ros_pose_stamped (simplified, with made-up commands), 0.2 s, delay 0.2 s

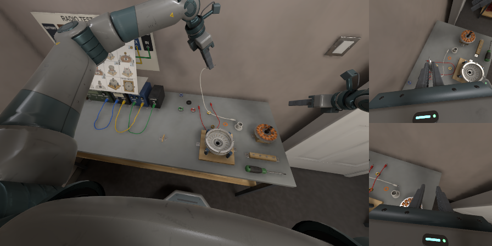R 645 -470 230, 65 12 -75, 18 -98 -1, 37. L 718 -23 348, 27 -41 -87, -85 -53 -1, 11. Base. Camera 128 9 666, 58 9 -81, 15 -99 0
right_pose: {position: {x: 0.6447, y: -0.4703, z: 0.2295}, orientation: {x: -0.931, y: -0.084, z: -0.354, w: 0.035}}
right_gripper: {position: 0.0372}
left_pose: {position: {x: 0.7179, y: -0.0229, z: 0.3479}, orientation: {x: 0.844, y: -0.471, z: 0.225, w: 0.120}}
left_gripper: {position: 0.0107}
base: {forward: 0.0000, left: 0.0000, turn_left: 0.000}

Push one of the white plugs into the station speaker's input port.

right_pose: {position: {x: 0.6447, y: -0.4703, z: 0.2296}, orientation: {x: -0.931, y: -0.084, z: -0.354, w: 0.034}}
left_pose: {position: {x: 0.7338, y: -0.0017, z: 0.4221}, orientation: {x: 0.883, y: -0.384, z: 0.248, w: 0.104}}
left_gripper: {position: 0.0002}
